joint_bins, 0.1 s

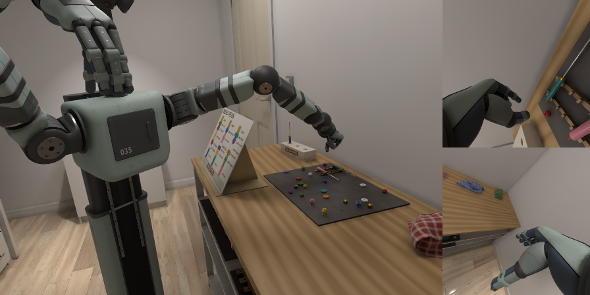R joints 158 27 53 78 75 -32 -44, 516 -220 467, 0 0 -100, 100 0 0, 81, tips 13 -10 103, 18 89 104, 3 90 105, -11 90 102. L joints 112 28 -42 74 16 -11 19, 362 730 96, -42 29 -86, -38 -92 -13, 11, tips 12 -23 105, 13 -56 106, 6 -37 62, -8 -34 55. Torso joints 730. Base. Camera 886 -377 482, -70 65 -28, 70 71 -9

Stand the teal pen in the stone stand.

128 128 128 128 128 128 128 255 128 128 128 128 128 128 128 128 128 128 128 128 121 127 129 118 125 119 121 36 128 128 128 128 128 128 128 128 128 128 128 128 128 128 128 128
